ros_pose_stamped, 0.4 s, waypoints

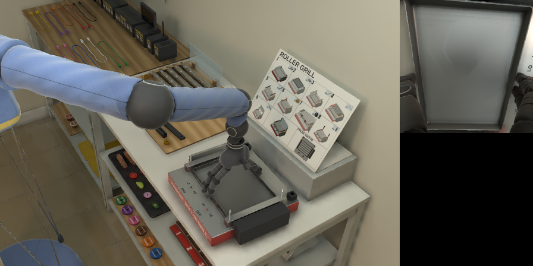R 690 -676 952, -1 0 -100, -98 19 1, 152, tips 0 -111 164, 15 108 166, -15 108 166. Base. Camera -150 -1535 2160, 48 61 -63, 78 -62 0
pose: {position: {x: 0.6902, y: -0.6758, z: 0.9516}, orientation: {x: 0.636, y: -0.772, z: -0.001, w: 0.004}}
gripper: {position: 0.1523}
thumb: {thumb_x: 0.0000, thumb_y: -0.1109, thumb_z: 0.1640}
index: {index_x: 0.0152, index_y: 0.1080, index_z: 0.1659}
middle: {middle_x: -0.0152, middle_y: 0.1083, middle_z: 0.1659}
base: {forward: 0.0000, left: 0.0000, turn_left: 0.000}

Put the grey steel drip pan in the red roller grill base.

pose: {position: {x: 0.6899, y: -0.6756, z: 0.9502}, orientation: {x: 0.637, y: -0.771, z: -0.001, w: 0.004}}
thumb: {thumb_x: 0.0000, thumb_y: -0.1158, thumb_z: 0.1600}
index: {index_x: 0.0152, index_y: 0.1135, index_z: 0.1626}
middle: {middle_x: -0.0152, middle_y: 0.1138, middle_z: 0.1625}
base: {forward: 0.0000, left: 0.0001, turn_left: 0.000}
